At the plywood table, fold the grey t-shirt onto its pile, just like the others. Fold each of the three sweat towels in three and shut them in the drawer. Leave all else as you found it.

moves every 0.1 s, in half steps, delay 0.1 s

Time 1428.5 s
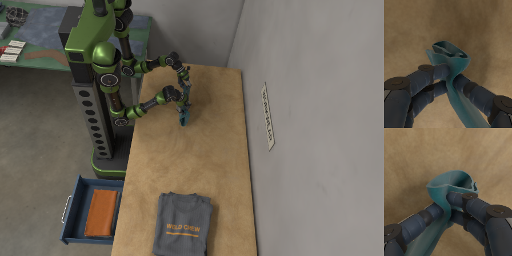C555 R519857536521598499419517443002t500487644i512506646m488506645e420849513 L519857589521598499580483442001t500512645i512494646m488495646e422848620

hold
hold
hold
hold
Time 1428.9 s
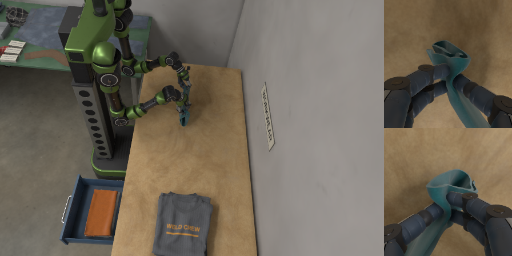C555 R519857536521598499419517443002t500487644i512506646m488506645e420849513 L519857589521598499580483442001t500512645i512494646m488495646e422848620

hold
hold
B499499500
B494496500
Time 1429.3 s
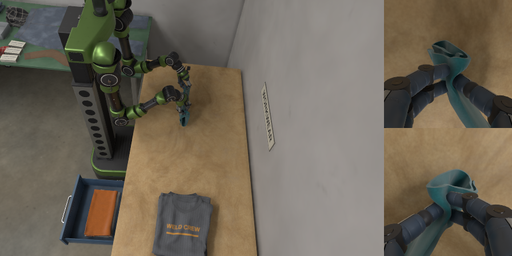C555 R519857536521598499419517443002t500487644i512506646m488506645e420849513 L519857589521598499580483442001t500512645i512494646m488495646e422848620

B487490499
B480484498
B473478498
B466473498
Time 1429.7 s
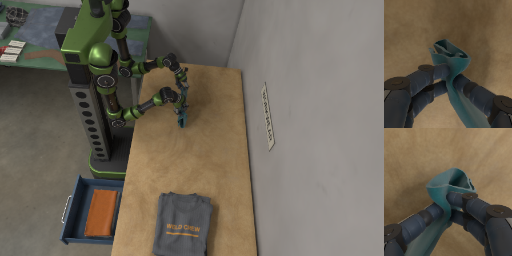C555 R513857531520598499419516444002t500487644i512506646m488506645e415849509 L514857584520598499579483442001t500512645i512494646m488495646e417848616

B460469497
B455465496
B451462496
B447459496
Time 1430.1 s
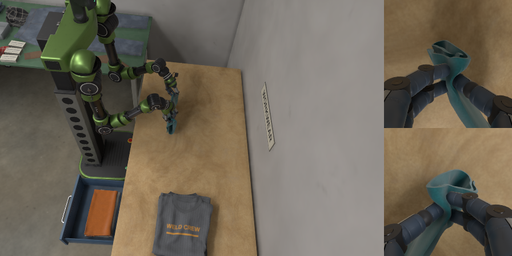C555 R495857516520598499418516444002t500487644i512506646m488506645e399849496 L497857569520598499579483441001t500512645i512494646m488495646e402848603

B445457496
B443456496
B443455496
B443455496
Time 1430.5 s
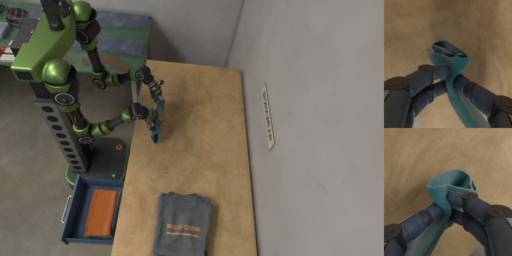C555 R472857497520598499418517445002t500487644i512506646m488506645e375849478 L473857550521598499578483440001t500512645i512494646m488495646e380848585

B444456496
B446459496
B450461496
B454464496
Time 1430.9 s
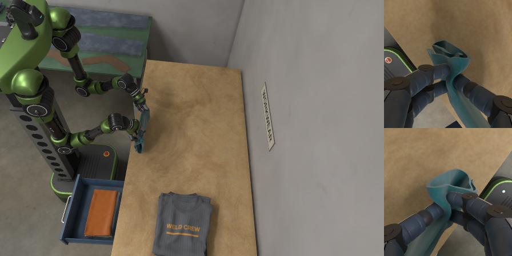C555 R448857478521598499417517446002t500487644i512506646m488506645e351849460 L450856530521598499577483439001t500512645i512494646m488495646e357848567

B459468497
B464473497
B471477498
B478482498
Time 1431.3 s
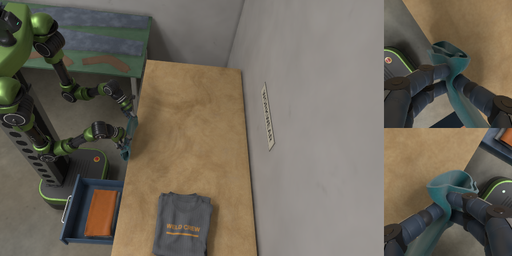C555 R431857464521598499417517447002t500487644i512506646m488506645e333849447 L433856517521598499577483438001t500512645i512494646m488495646e340848554

B485488499
R502500502 B492494499
B497496500
B498490500
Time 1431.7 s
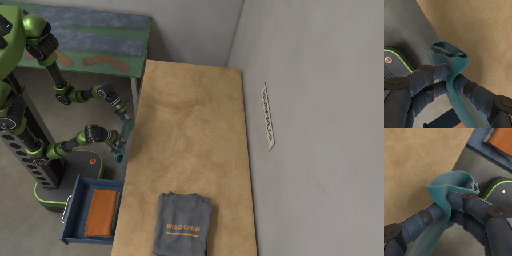C555 R425857459521598499417517447002t500487644i512506646m488506645e325849441 L428856512521598499577483438001t500512645i512494646m488495646e333848548

B496480501
B493470500
B491461500
B489452500
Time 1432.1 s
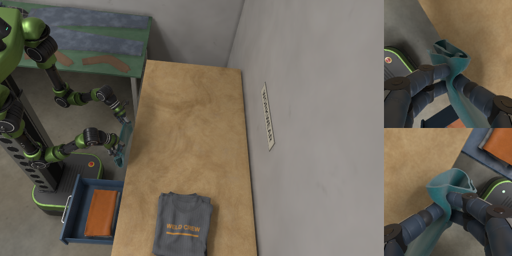C555 R423857452520598498417516447002t500487644i512506646m488506645e323849434 L426857504520598498577483438001t500512645i512494646m488495646e331848541

B487444501
B486439501
B485435501
B484433500
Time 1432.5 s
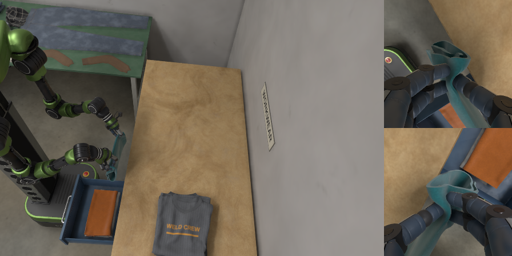C555 R417857428520598498417517447002t500487644i512506646m488506645e317849412 L419857481521598498577483438001t500512645i512494646m488495646e325848519

B484431500
B484431500
B485432501
B485436501
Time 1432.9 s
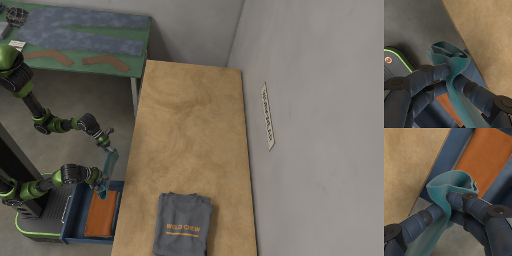C555 R409857399521598499417517447002t500487644i512506646m488506645e310849384 L412856452521598499577483438001t500512645i512494646m488495646e317848491

B487441500
B488448500
B490455500
B491463500
